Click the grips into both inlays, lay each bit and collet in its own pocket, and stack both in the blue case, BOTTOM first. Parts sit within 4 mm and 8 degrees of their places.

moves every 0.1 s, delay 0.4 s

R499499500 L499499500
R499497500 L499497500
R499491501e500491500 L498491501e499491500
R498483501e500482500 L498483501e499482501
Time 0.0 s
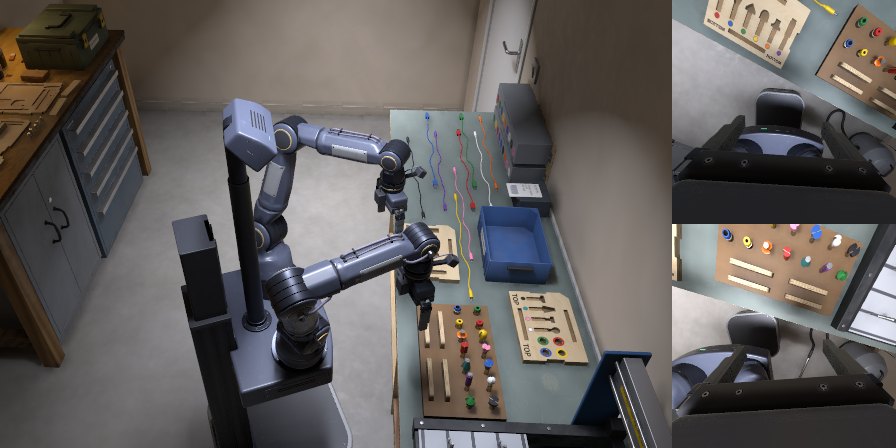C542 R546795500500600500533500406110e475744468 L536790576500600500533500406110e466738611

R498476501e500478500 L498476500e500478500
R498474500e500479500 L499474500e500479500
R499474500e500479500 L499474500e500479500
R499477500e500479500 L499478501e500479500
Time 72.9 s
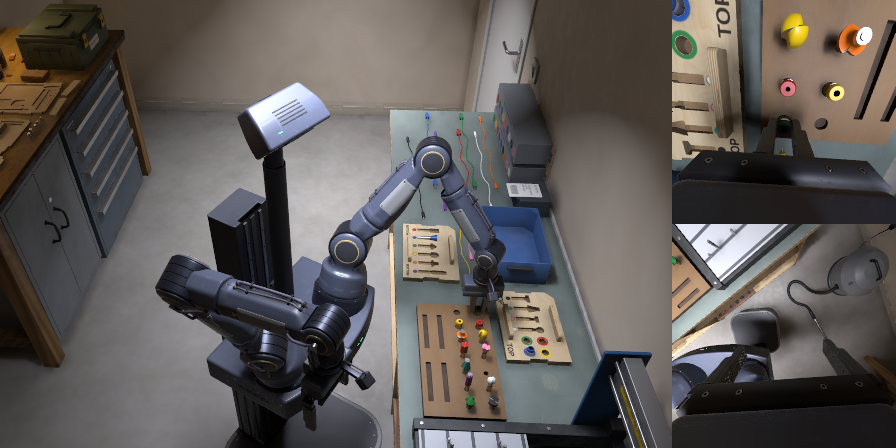C542 R495772419500600500448500415110e425721454 L602850547500600500400500505020e561731574

hold
L499496500
L499492500
L499489500
L500487499
L503489497
L508493494
L516494488
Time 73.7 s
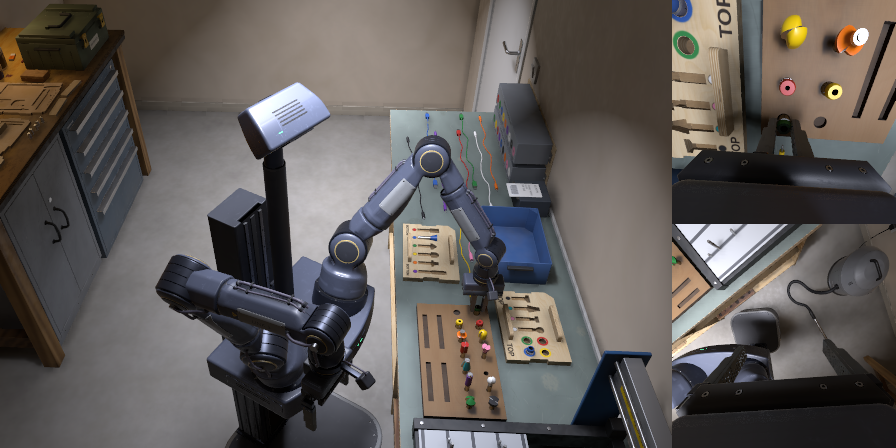C542 R495772419500600500448500415110e425721454 L602849547500600500400500505020e560730575

L524492482
L534488475
L540486469
L542487467
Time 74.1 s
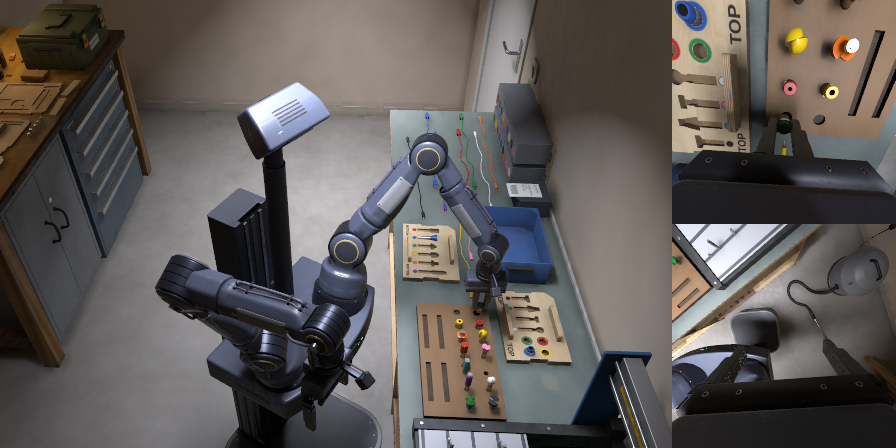C542 R495772419500600500448500415110e425721454 L604845546500600500400500505020e558729575

L539491470
L532498476
L524505482
L513510490
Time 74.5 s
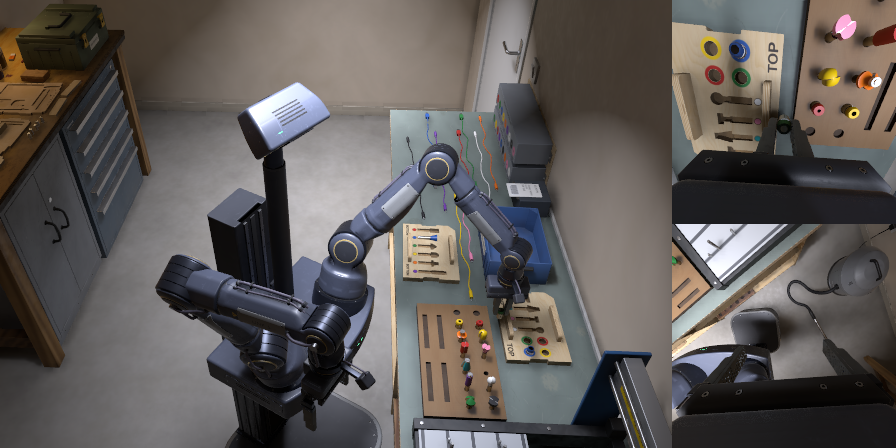C542 R495772419500600500448500415110e425721454 L618840535499600500400499505020e565735569

L506511495
L502509499
L500505500
L499502501
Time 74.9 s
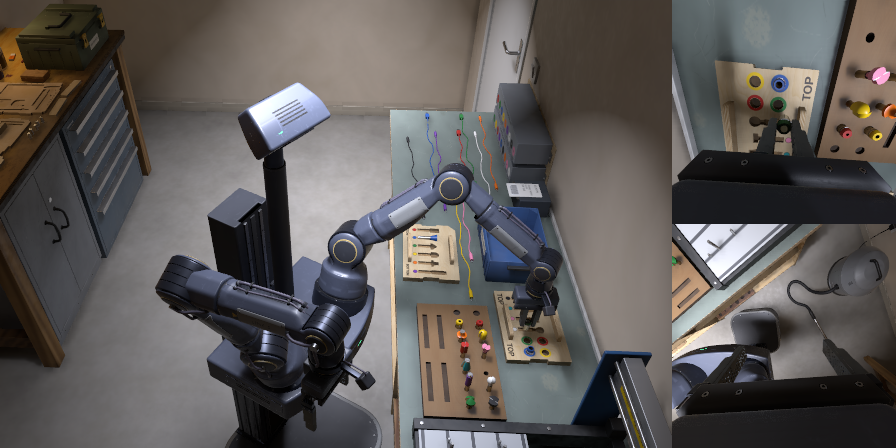C542 R495772419500600500448500415110e425721454 L633839525499600500400499505020e574743560

hold
hold
hold
hold
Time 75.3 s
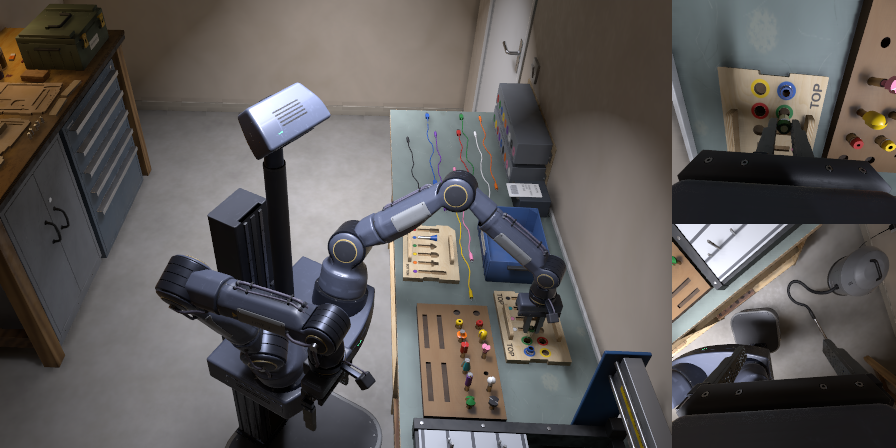C542 R495772419500600500448500415110e425722454 L635843523500600500400500505020e576746559

L498504501
L498510502
L499514502
L500513501
L499512500
L499511500
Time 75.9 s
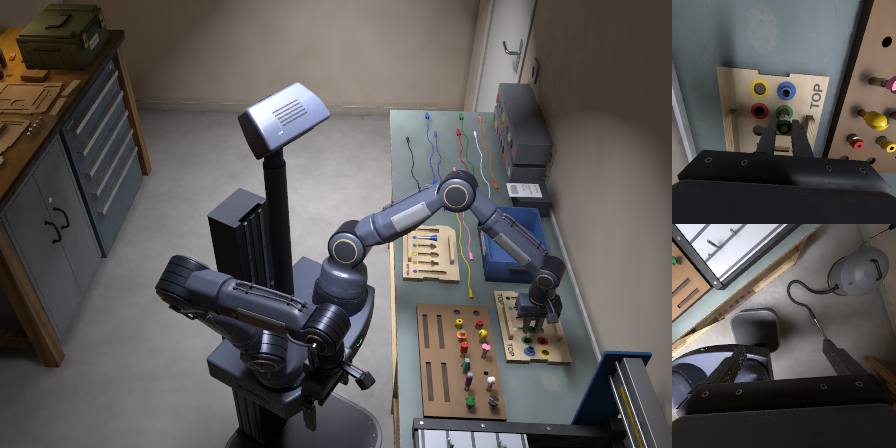C542 R495772419500600500448500415110e425721454 L635844523500600500400500505020e576747559

L499508501
L499505501500500500510
L499502501500500500508
L499500501
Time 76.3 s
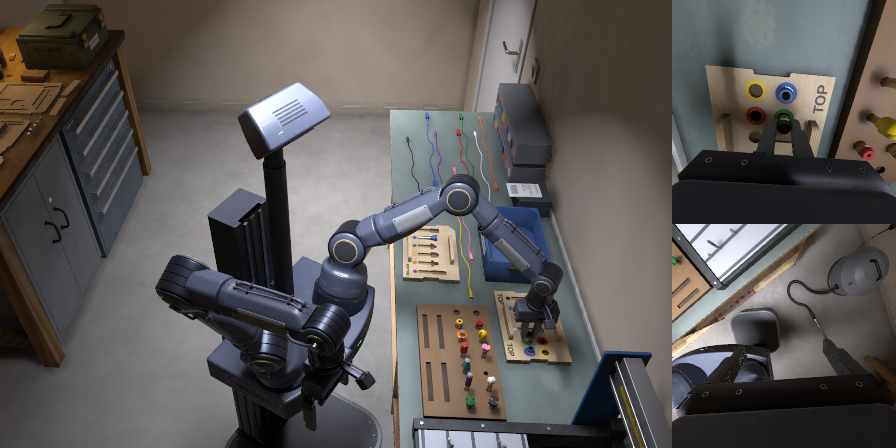C542 R495772419500600500448500415110e425721454 L635850523500600500400500505020e578749558

hold
hold
hold
hold
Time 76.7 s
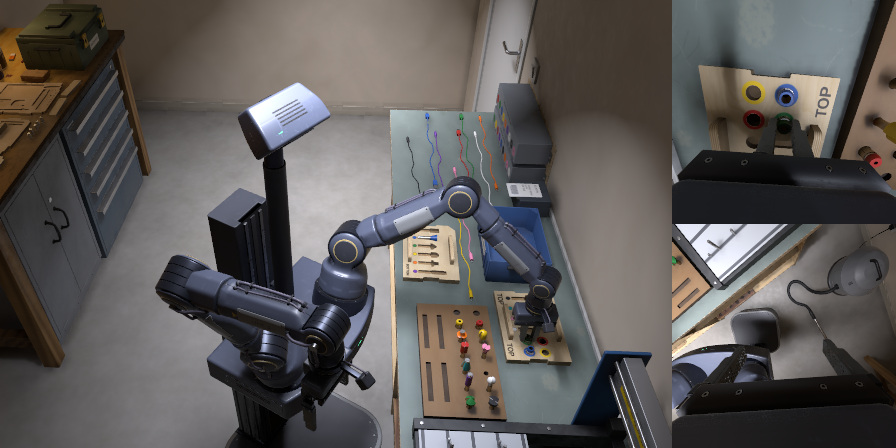C542 R495772419500600500448500415110e425721454 L635853523500600500400500505020e579751558

hold
L499496500
L499491500
L499485500
L499482501500500500506
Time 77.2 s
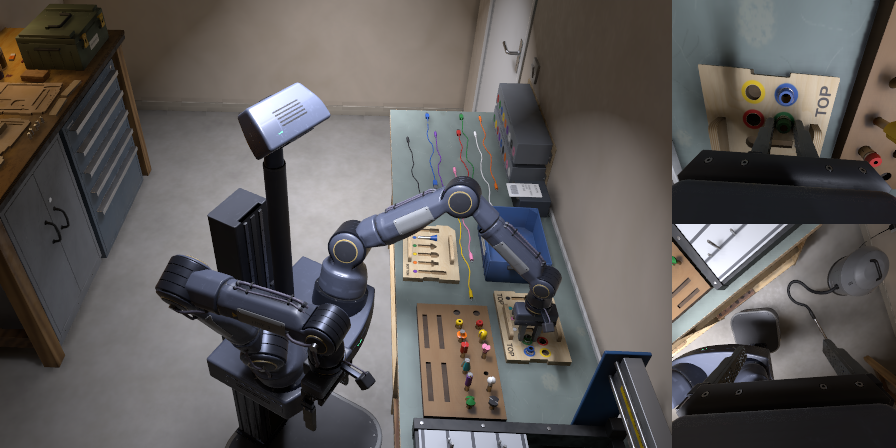C542 R495772419500600500448500415110e425721454 L634853524500600500400500505028e579751558

L494485502
L487490503
L475493506
L463493510
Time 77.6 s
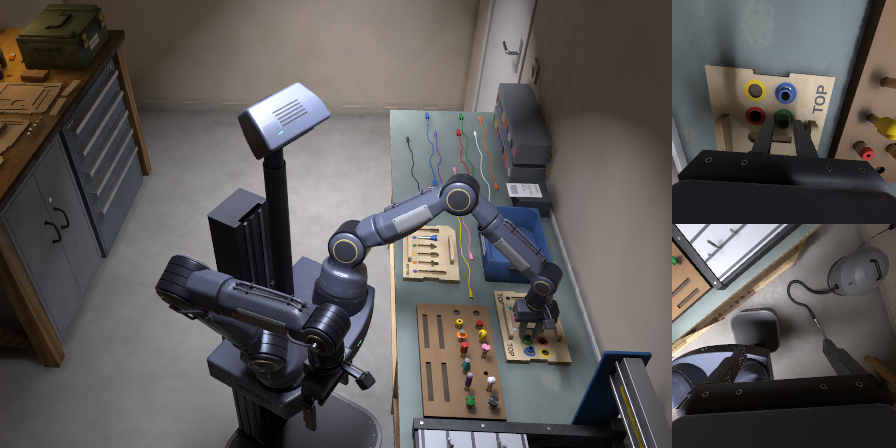C542 R495772419500600500448500415110e425721454 L634849523500600500400500505028e578749558

L450492513
L441491515
L438491516
L441492515
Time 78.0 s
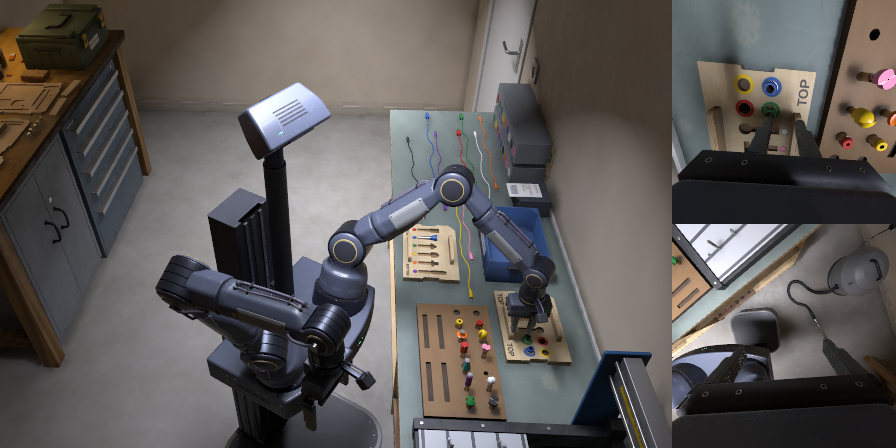C542 R495772419500600500448500415110e425721454 L627845525500600500400500505034e574743560

L452494512
L463496509
L477500506
L487504503
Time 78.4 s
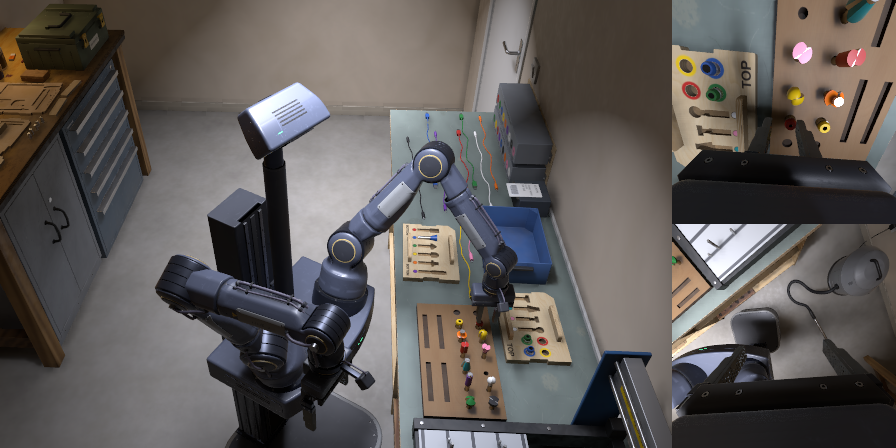C542 R495772419500600500448500415110e425721454 L602841531500600500400500505034e560730568

L494505502
L498503501
hold
hold
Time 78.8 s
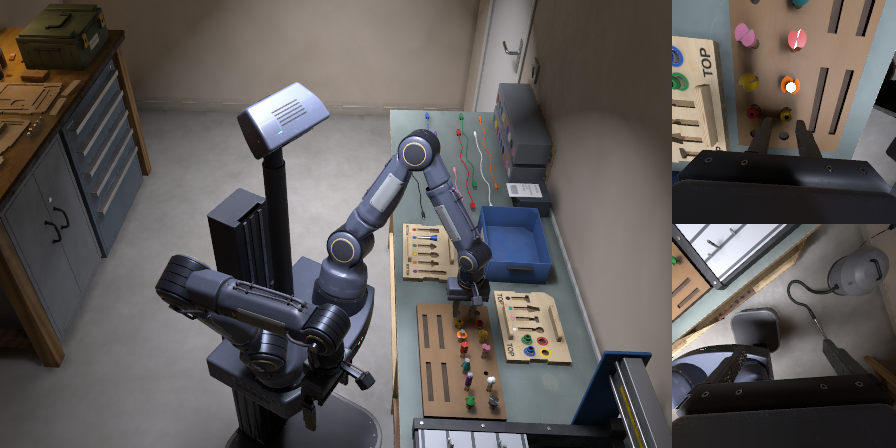C542 R495772419500600500448500415110e425721454 L588841535500600500400500505034e551724572

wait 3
L500506500
L500513500
L500516500
L499516501
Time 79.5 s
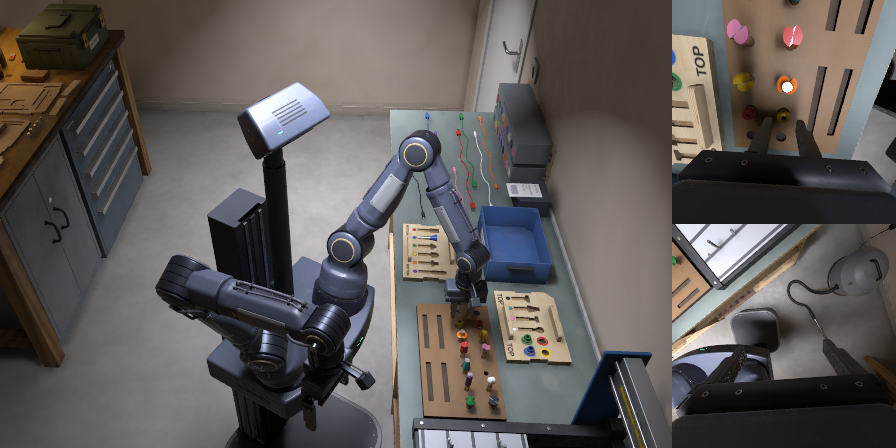C542 R495772419500600500448500415110e425721454 L587842535500600500400500505034e551724572

L499512501
L499506501500500499482
hold
L499500500
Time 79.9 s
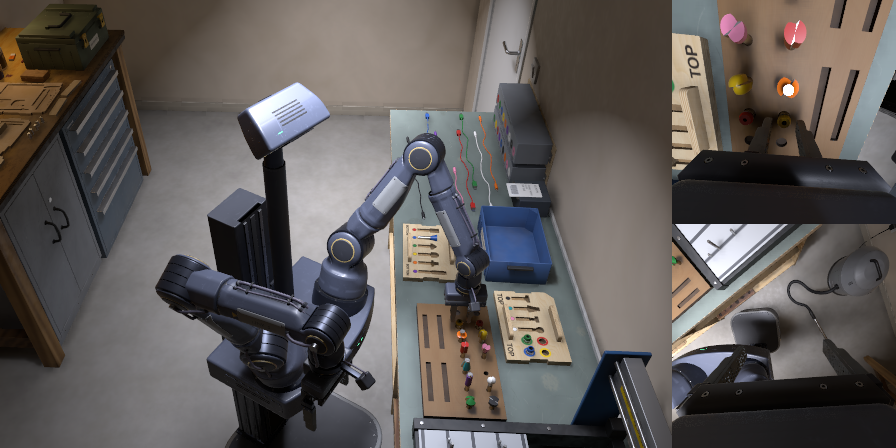C542 R495772419500600500448500415110e425721454 L588847534500600500400500505034e555726570

hold
hold
hold
hold
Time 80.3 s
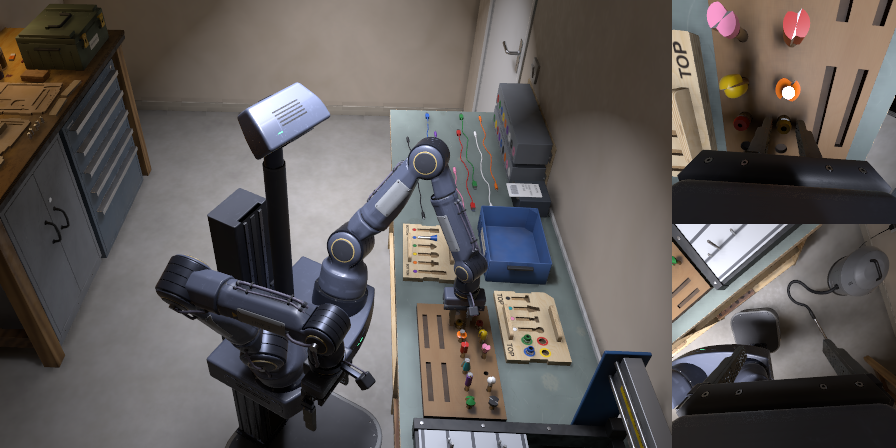C542 R495772419500600500448500415110e425721454 L587850535500600500400500505034e557728568

L500499501500500500495
hold
hold
hold
L499496500
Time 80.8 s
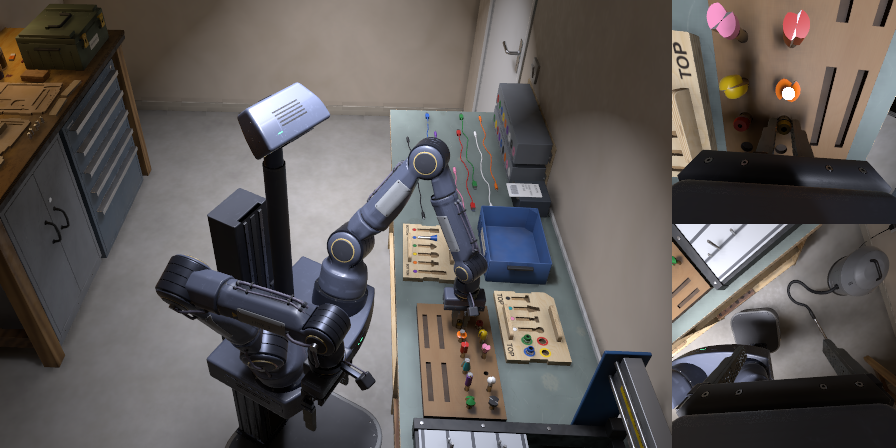C542 R495772419500600500448500415110e425721454 L587850535500600500400500505020e557728568

L499490500
L499482501
L500475501
L505470498
L511469495
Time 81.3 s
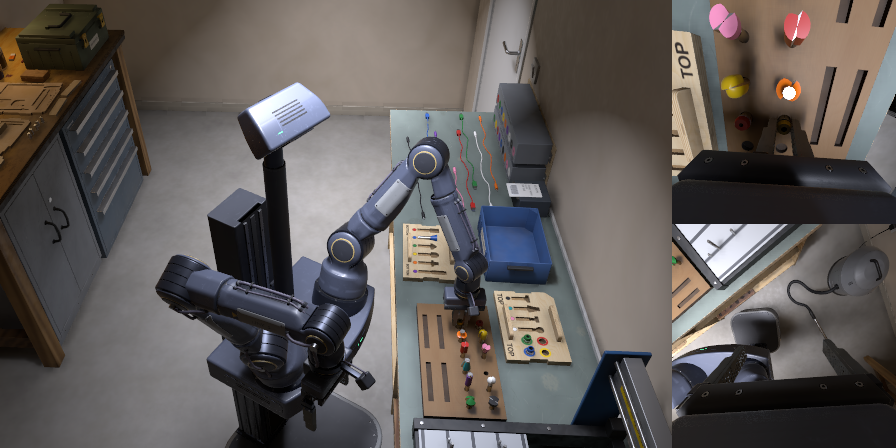C542 R495772419500600500448500415110e425721454 L588849534500600500400500505020e557727568

L523477491
L535486487
L548498482
L557506478
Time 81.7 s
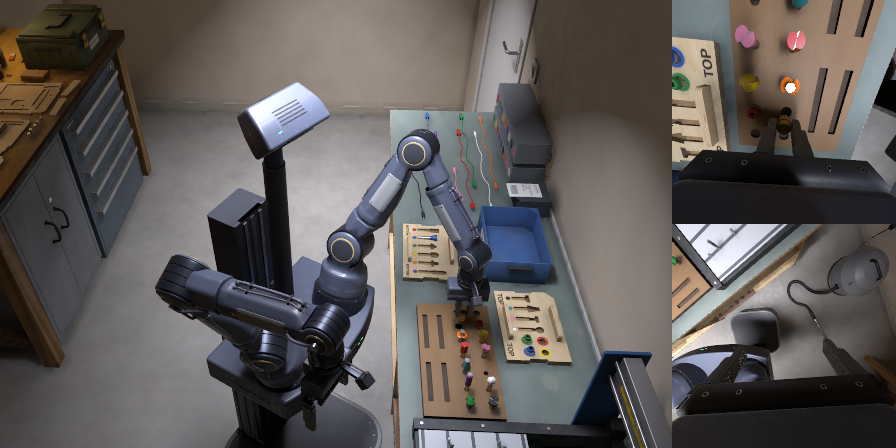C542 R495772419500600500448500415110e425721454 L589838534500600500400500505020e550724572

L562511476
L562511476
L558510478499501499500
L554510479
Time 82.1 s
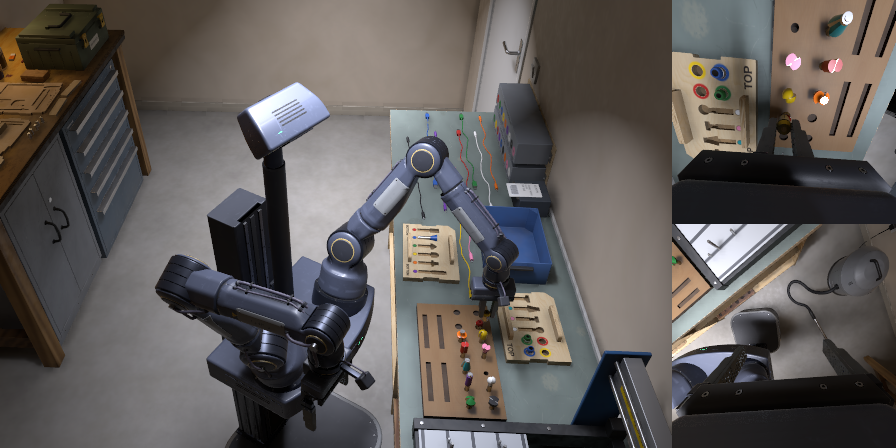C542 R495772419500600500448500415110e425721454 L607834527500600500400500505020e556727569

L541508484
L529506489
L518506494
L508507497
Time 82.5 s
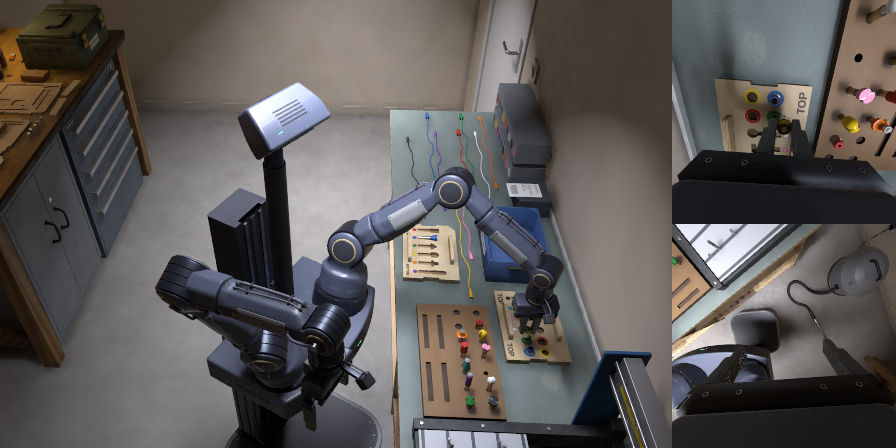C542 R495772419500600500448500415110e425721454 L633839517499600500400499506020e573743557

L502505499
L500503500
hold
hold
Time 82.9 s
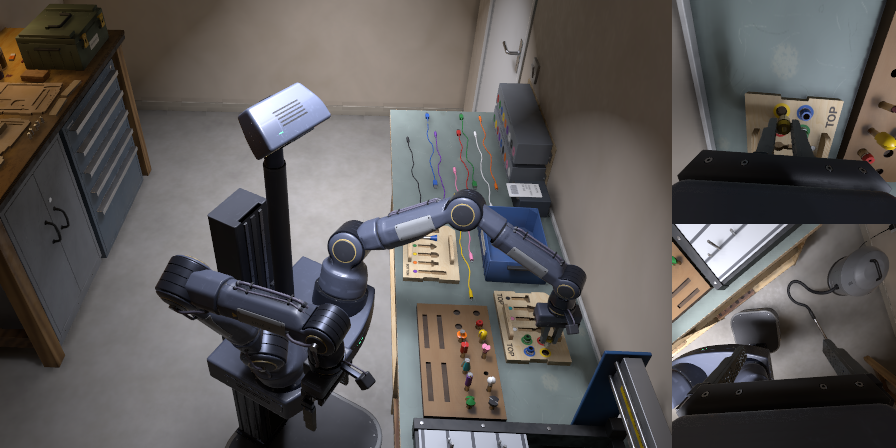C542 R495772419500600500448500415110e425722454 L644842513500600500400500506020e581755550

hold
hold
hold
L500504501
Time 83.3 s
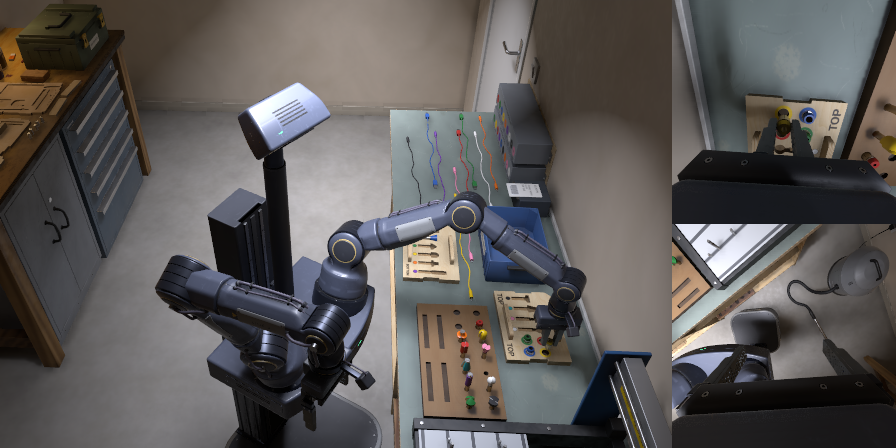C542 R495772419500600500448500415110e425722454 L645844512500600500400500506020e582757550

L500510501
L499514502
L499513501500499500500
L500512501
L500511501500500500500
L499508501
L499505500500500500510
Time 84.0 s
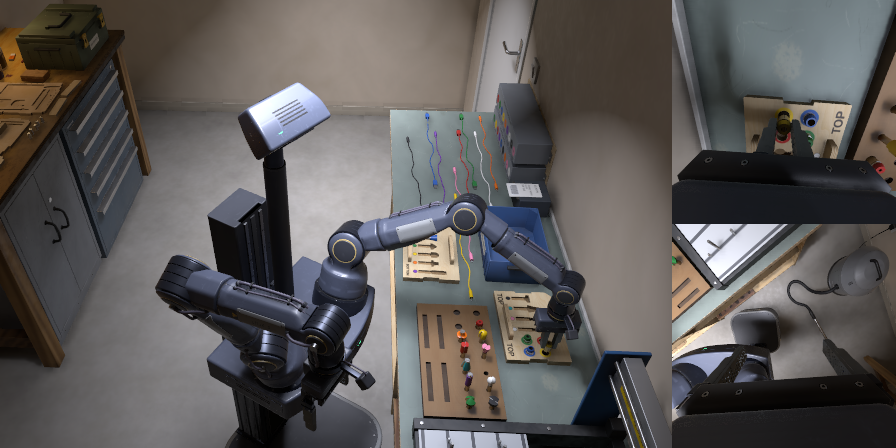C542 R495772419500600500448500415110e425721454 L645847513500600500400500506020e583758550

L499502500500500500508
hold
L499499501
hold
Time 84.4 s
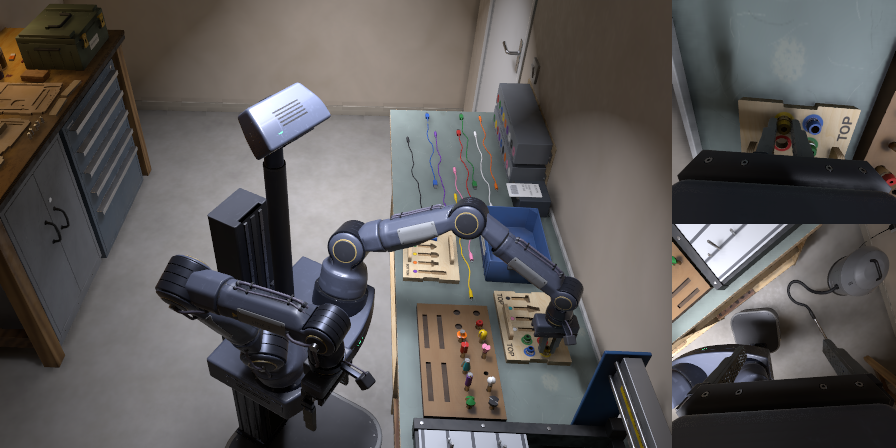C542 R495772419500600500448500415110e425722454 L645853513500600500400500506020e584761549

hold
hold
hold
L499495500
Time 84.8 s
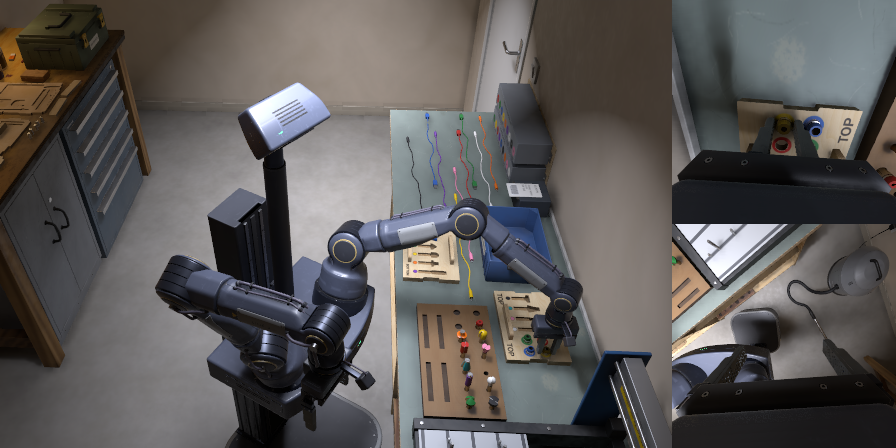C542 R495772419500600500448500415110e425722454 L645853513500600500400500506028e584761549

L499491500
L500488501
L499488500500500500504
L494491497497502501500
L487493493494505503500
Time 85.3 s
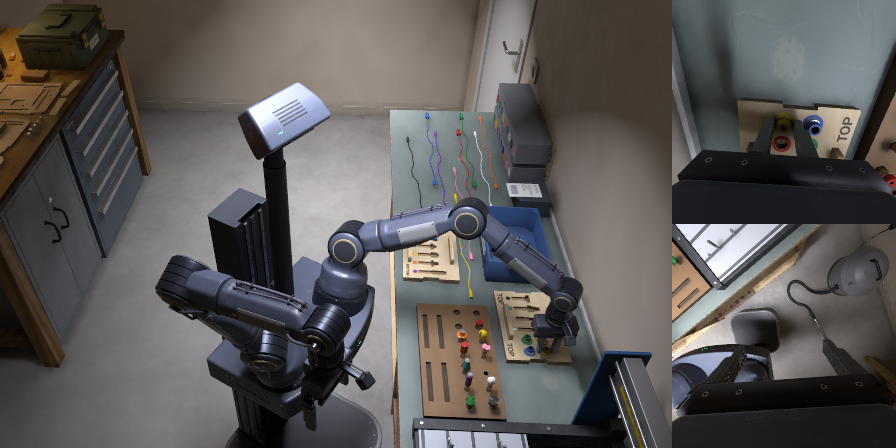C542 R495772419500600500448500415110e425722454 L645852513500600500400500506028e584761549

L477493486489510506500
L466492478483515509500
L455489470476520511500
L447487465472524513500
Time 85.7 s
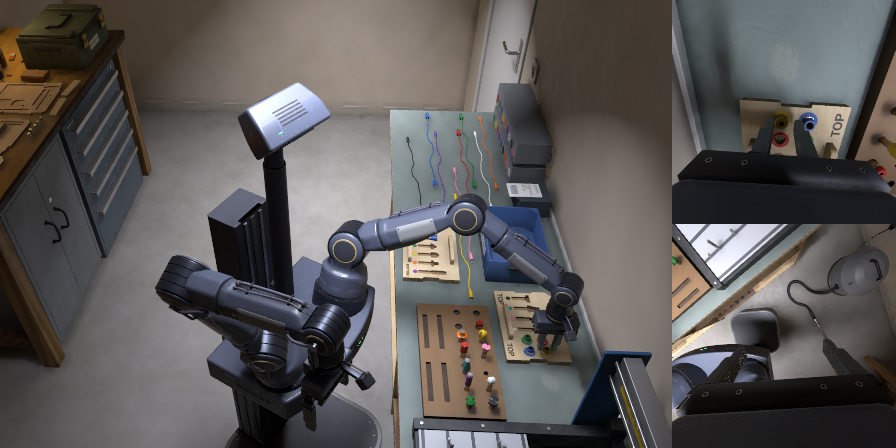C542 R495772419500600500448500415110e425722454 L644848512499600497400499508028e583759550

L443486462470526514500
L443486462470526515500
L452488468474522513500
L461490475479517511500
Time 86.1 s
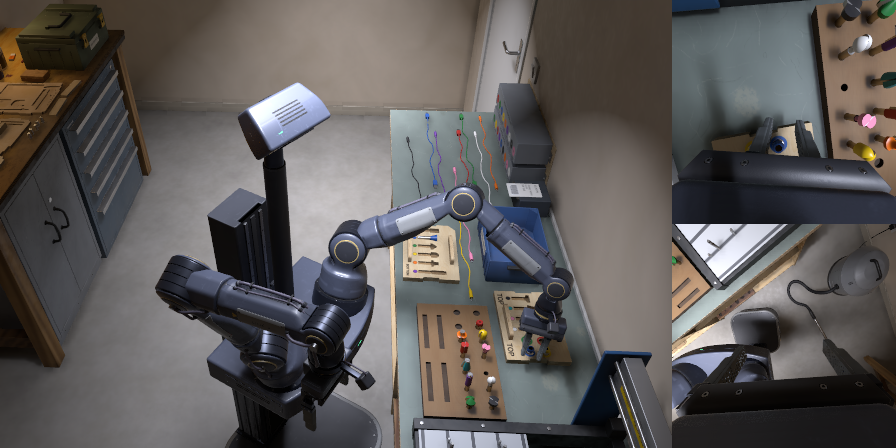C542 R495772419500600500448500415110e425721454 L628844501481594472406491534032e582756559

L472493483485512508500
L483496490491507504500
L492501495496503502500
L497505499499501501500
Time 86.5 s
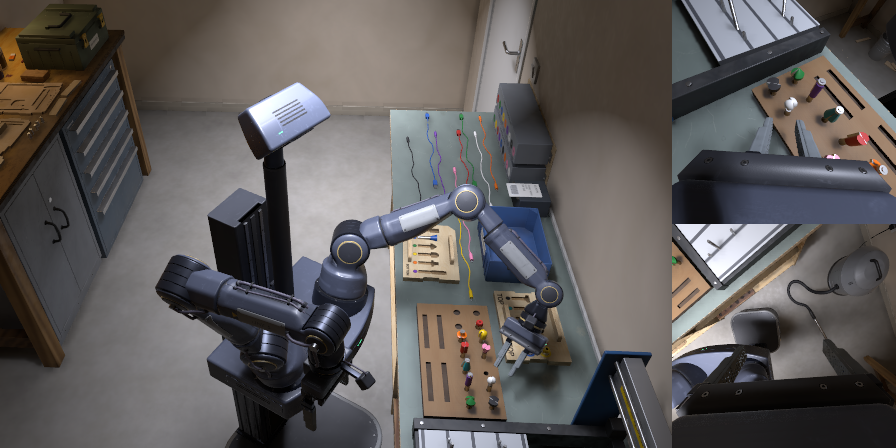C542 R495772419500600500448500415110e425721454 L605839485450571450426496567032e586763567

L499506500
L500504501
hold
hold
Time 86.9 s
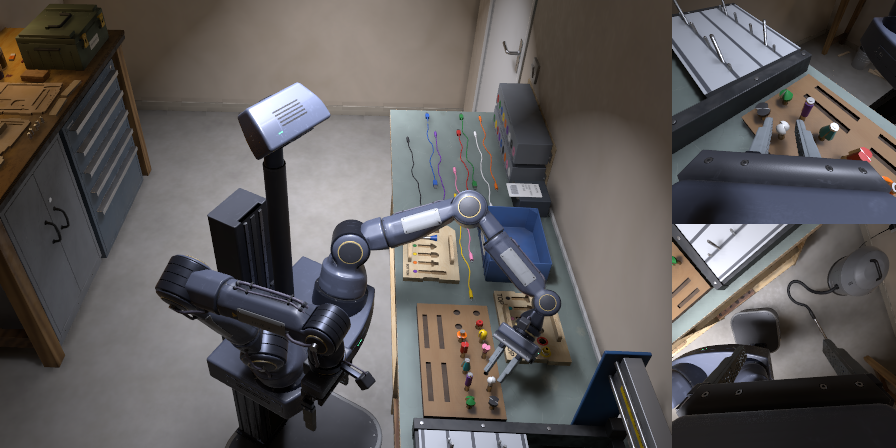C542 R495772419500600500448500415110e425721454 L599839481441562447433500574032e588769567

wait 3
L500507500
L500515500
L500520501
L500520501
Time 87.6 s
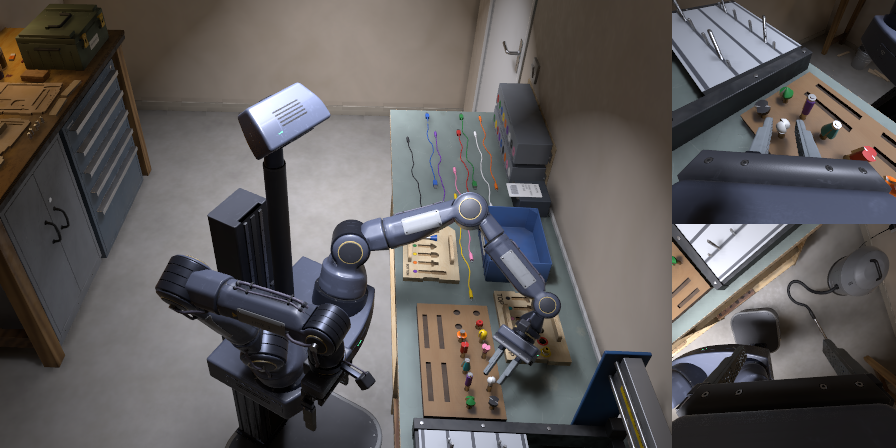C542 R495772419500600500448500415110e425721454 L599840481441562448433500574032e589770567

L499514501
L499507501500500500477
L499503500
hold
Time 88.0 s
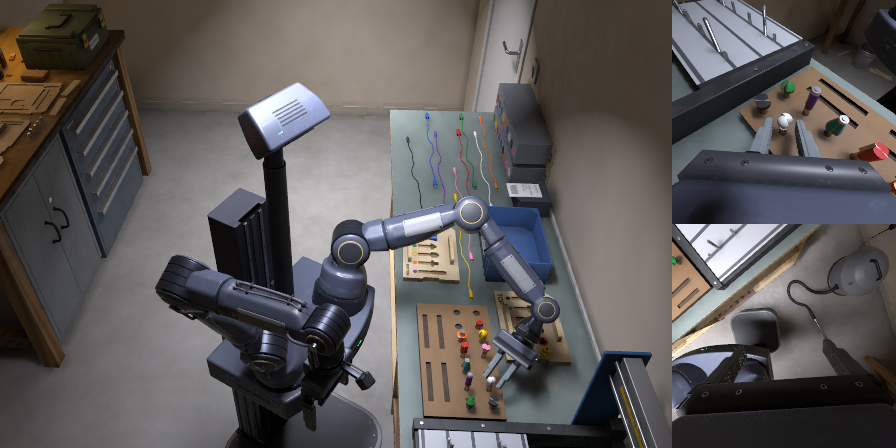C542 R495772419500600500448500415110e425721454 L600846481441562447433500574032e590774566

hold
hold
hold
hold
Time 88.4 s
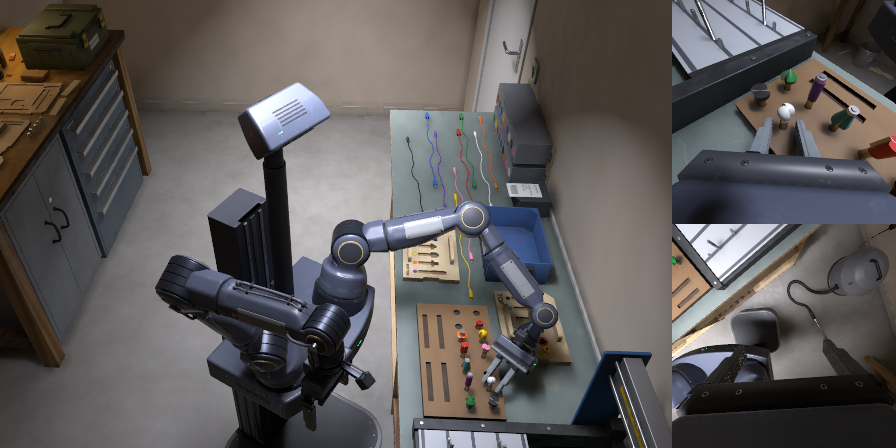C542 R495772419500600500448500415110e425721454 L600850481441561448433499574032e591777566

hold
L499499501500500500497
L499499501500500500497
L500499501500500499497
hold
L499499500
hold
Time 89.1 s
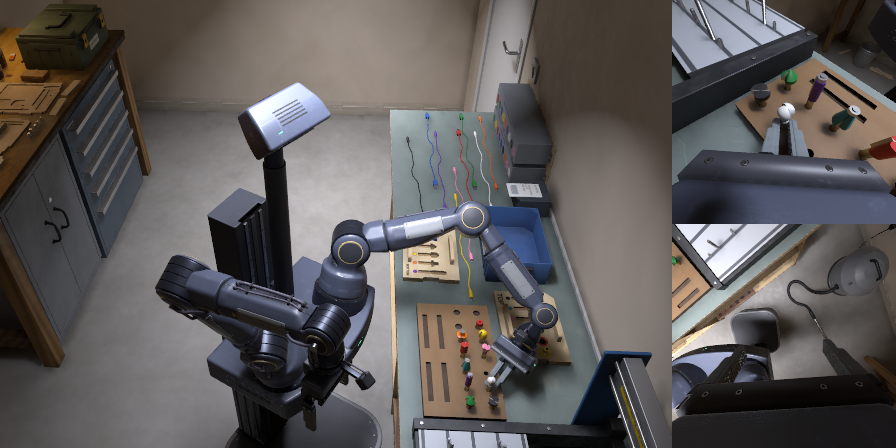C542 R495772419500600500448500415110e425721454 L600850481441561448433499574011e591777566

L499495500
L499491501
L499486501
L500482501
L501485503501497501500
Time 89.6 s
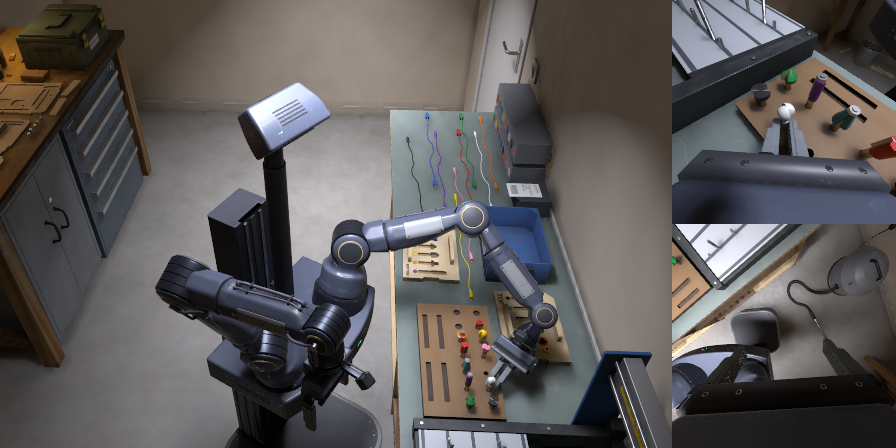C542 R495772419500600500448500415110e425721454 L600850481442562448433500574011e590776566

L503490506504494502500
L507495511508489503500
L510497515512484504500
L515498521517477506500
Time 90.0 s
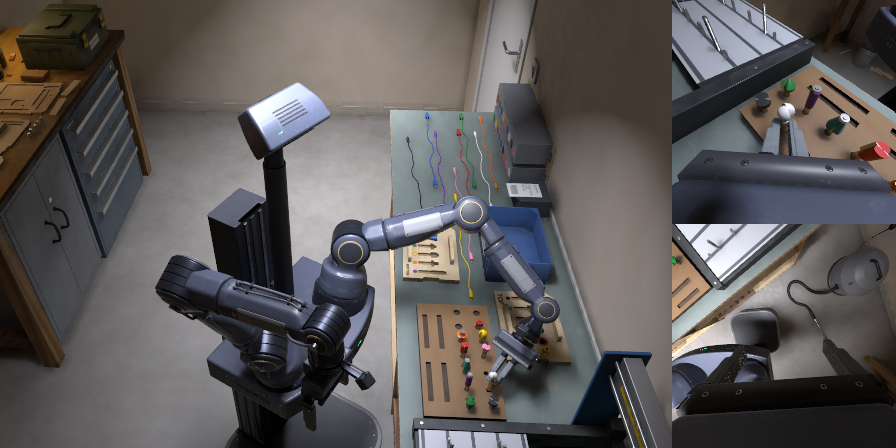C542 R495772419500600500448500415110e425721454 L600844481442562447433500574011e590773566

L518497526520472507500
L519497528522470508500
L520497529523468508500
L520497529523469508500
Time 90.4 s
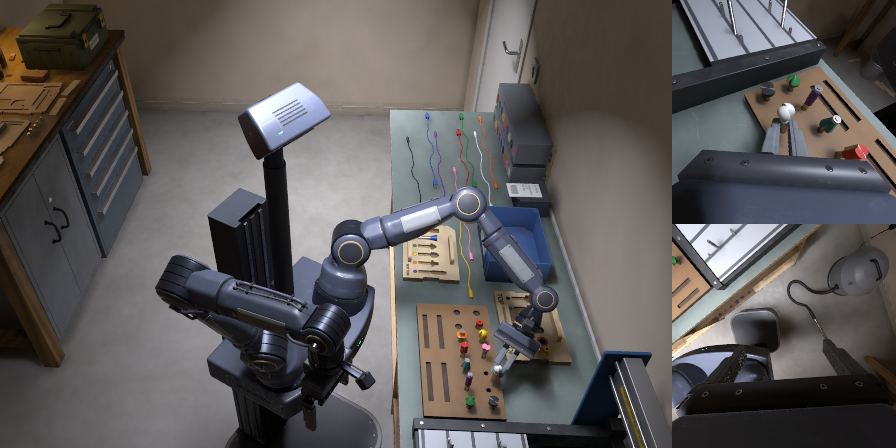C542 R495772419500600500448500415110e425721454 L604842487449567446420486558011e587767569

L521497529523468508500
L521497529523468508500
L521497530524468508500
L521497530524468508500
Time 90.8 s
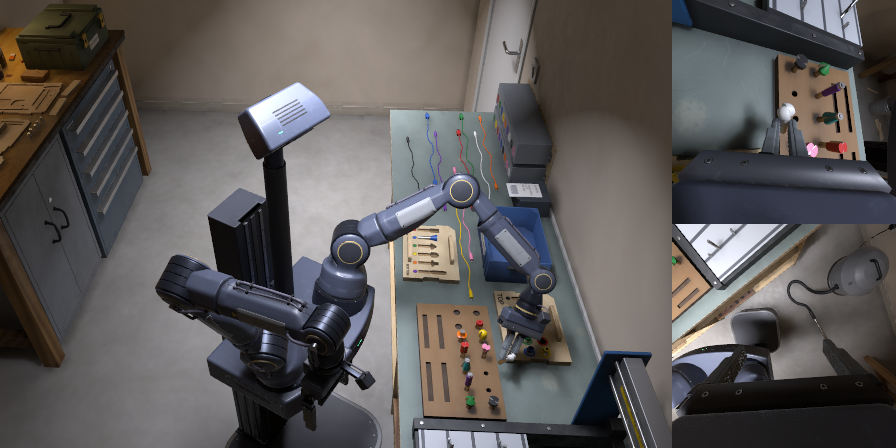C542 R495772419500600500448500415110e425721454 L613841499465579450407464508011e582755571

L520497529523468508500
L520498529523468508500
L520497528523469508500
L519497527522470508500
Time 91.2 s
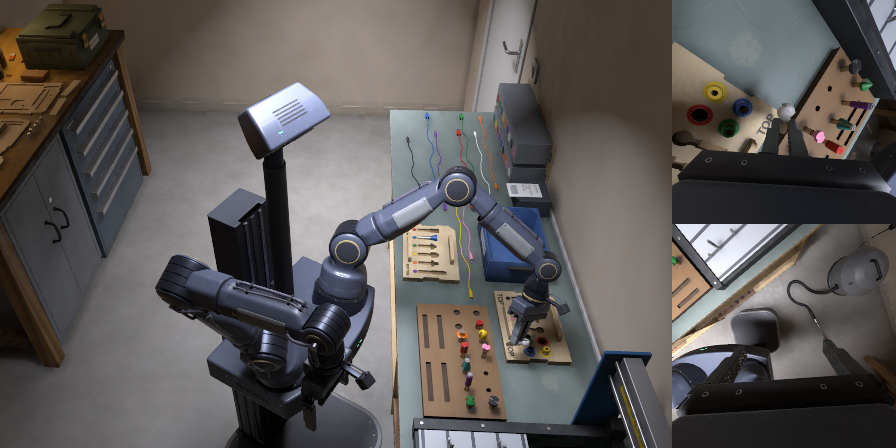C542 R495772419500600500448500415110e425721454 L622840512475591466422461451011e578748566

L517498525520472507500
L514501520516478505500
L510504515513483504500
L506508510508490503500
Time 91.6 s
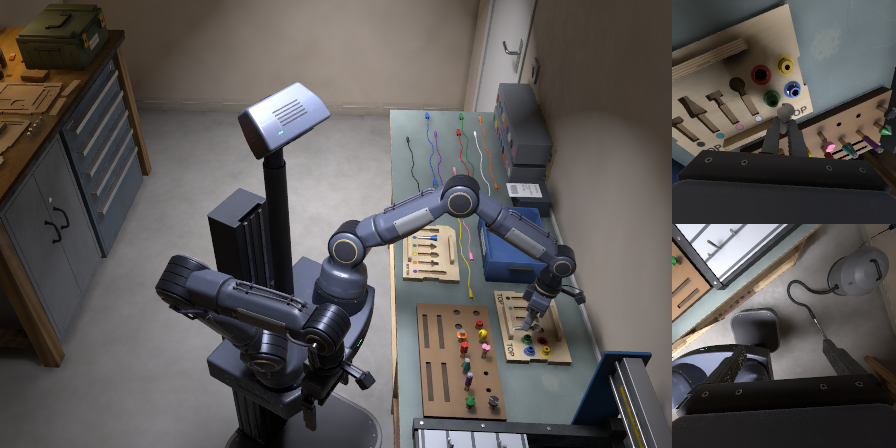C542 R495772419500600500448500415110e425721454 L631839524475596487461478411011e578750557

L503510505504495501500
L500507502
L499504501
hold
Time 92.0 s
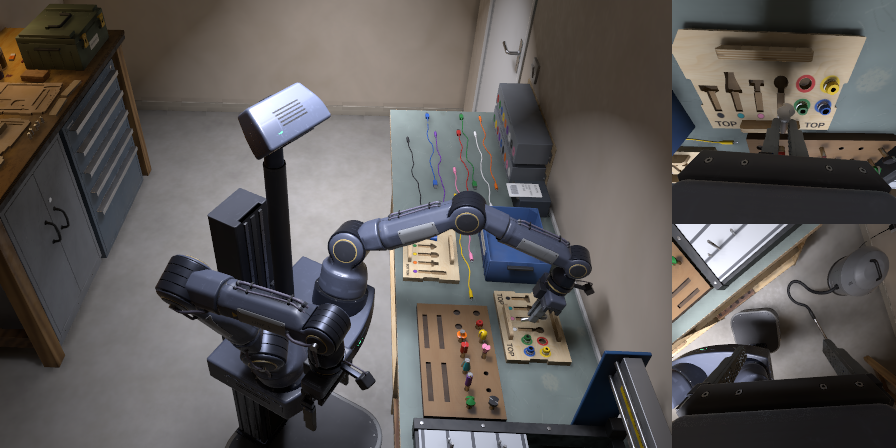C542 R495772419500600500448500415110e425722454 L637841532469595500492498400011e583758551

hold
hold
hold
hold
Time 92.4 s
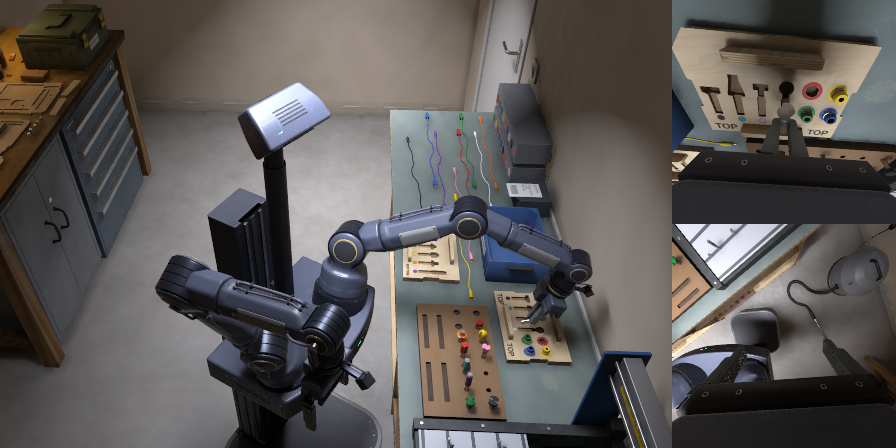C542 R495772419500600500448500415110e425722454 L638844533468595502494500400011e584762550

L500504500
L501509500
L501513500
L500514501
L499510501
L498507500
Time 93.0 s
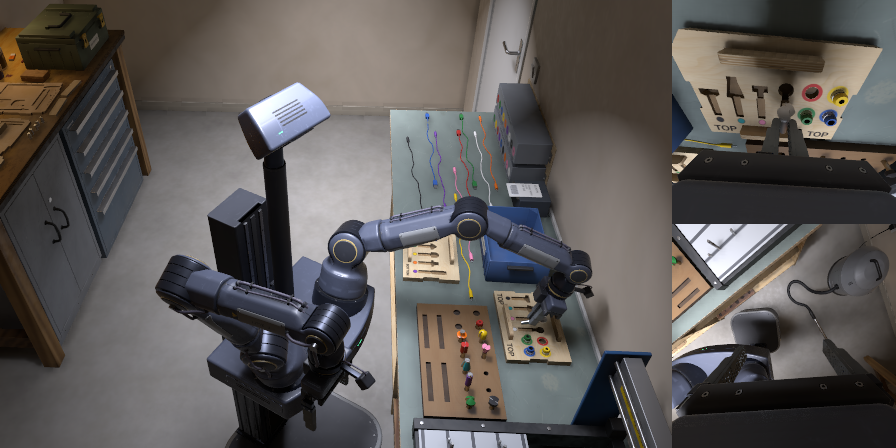C542 R495772419500600500448500415110e425721454 L638845533469595502494500400011e585762550

L497504500
L495503500
L496502500
L498503500
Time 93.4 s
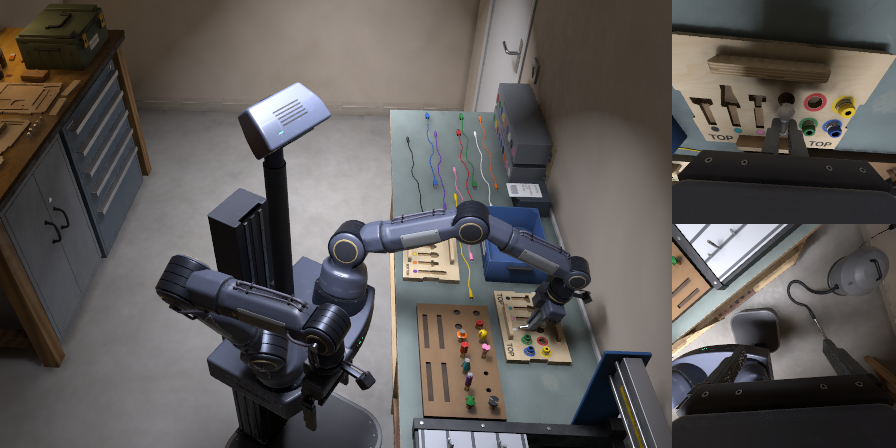C542 R495772419500600500448500415110e425722454 L638850533469595502494500400011e586766550

L499504501
L499504501500499500510
L499502501500499500505
L498500500500500500500
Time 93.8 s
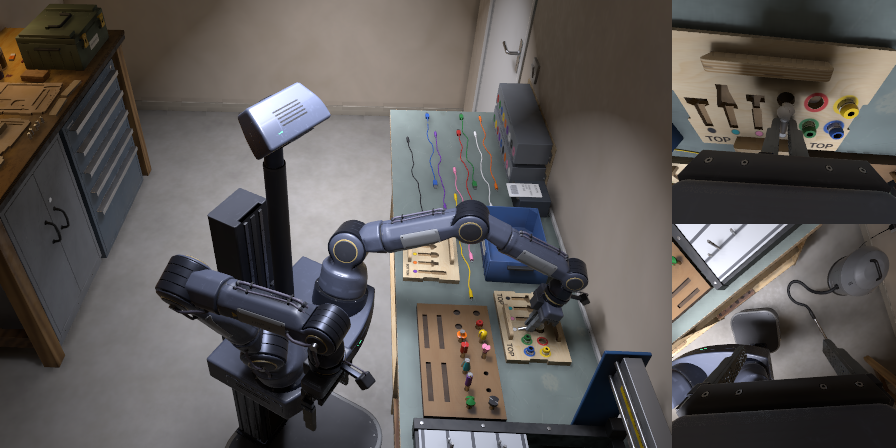C542 R495772419500600500448500415110e425721454 L637852533469595502494500400011e586765550

hold
L499499500
hold
hold
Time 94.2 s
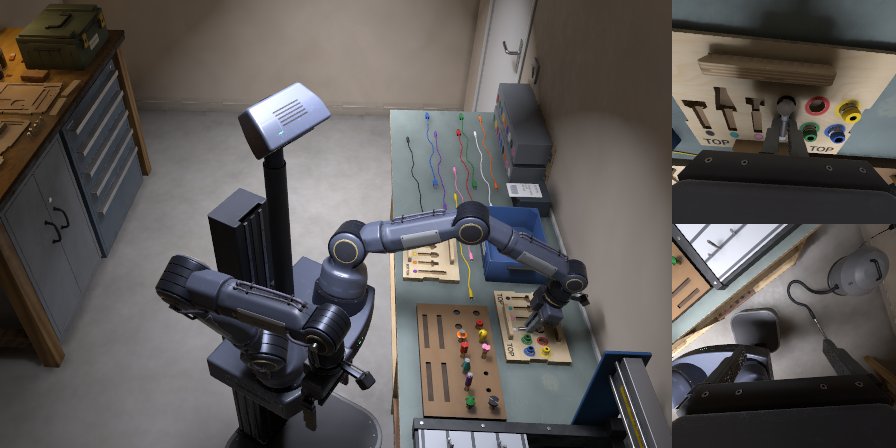C542 R495772419500600500448500415110e425722454 L638853533469595501495500400011e586766550

hold
L499496501
L499491501
L499485500
L499482500500500500518
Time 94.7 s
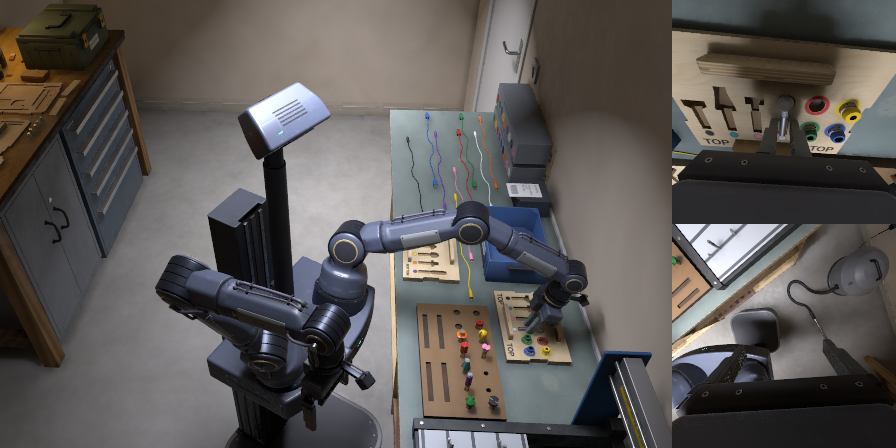C542 R495772419500600500448500415110e425722454 L637853533469595501495500400016e586766550

L497485501500502499500
L492490501499504498500
L485493501498509497500
L478494501498514495500
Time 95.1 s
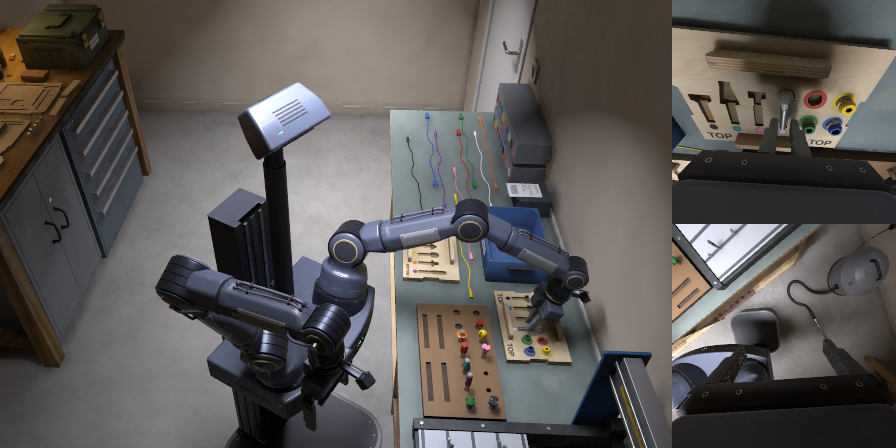C542 R495772419500600500448500415110e425722454 L637849533469595501495500400016e585764550

L468494501497520492500
L459492502495525490500
L454491502495528490500
L452491502495529490500
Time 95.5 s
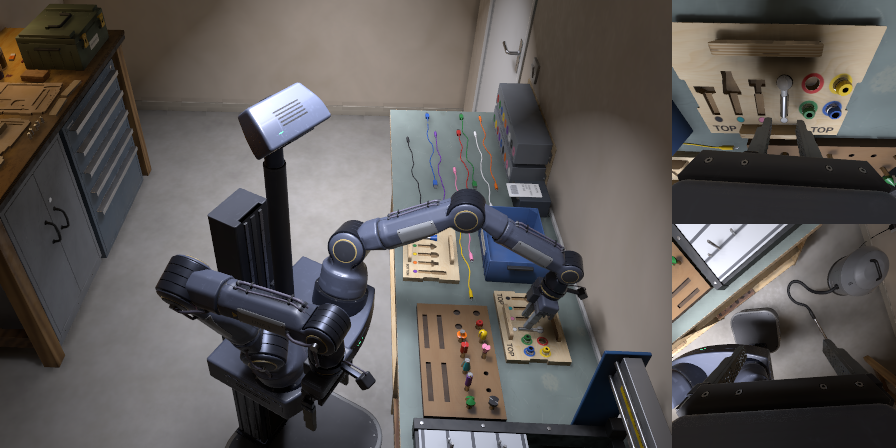C542 R495772419500600500448500415110e425721454 L633845533472596503485498401034e582757551

L457492502495526490500
L466495502496521492500
L476500501498514496500
L487504501499507498500
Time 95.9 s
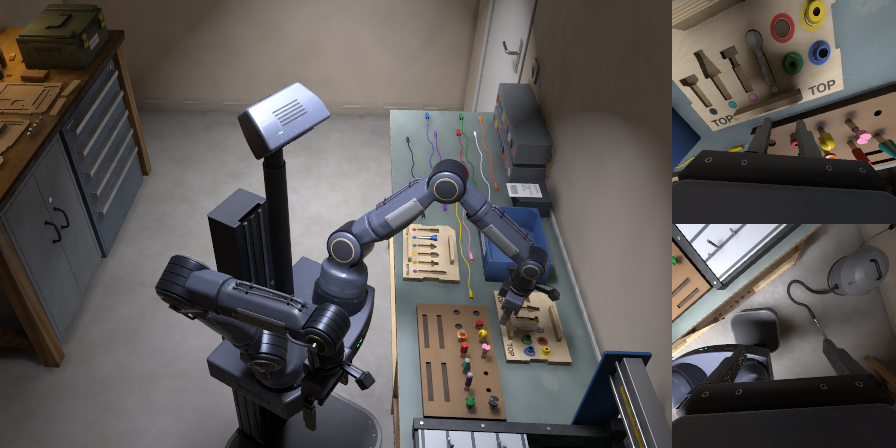C542 R495772419500600500448500415110e425721454 L615842533489599504448497415034e569738557

L494505501
L498503501
hold
L500500501500500500500
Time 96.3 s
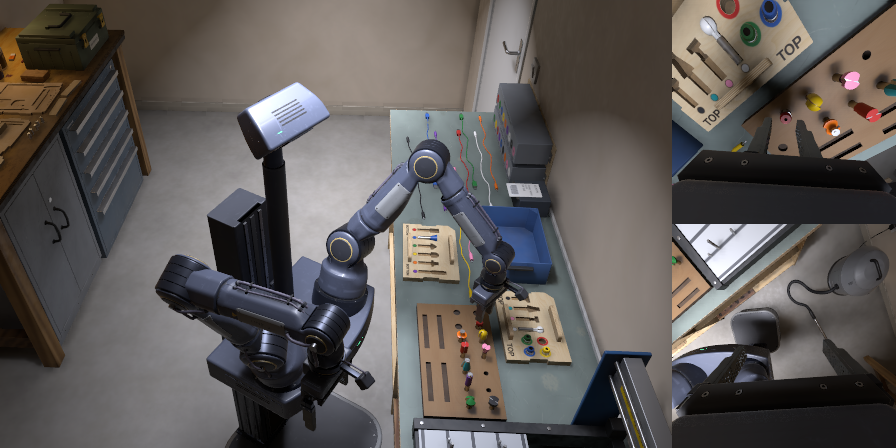C542 R495772419500600500448500415110e425721454 L603841534500600500427500432034e557727564

hold
hold
hold
hold
L498506500
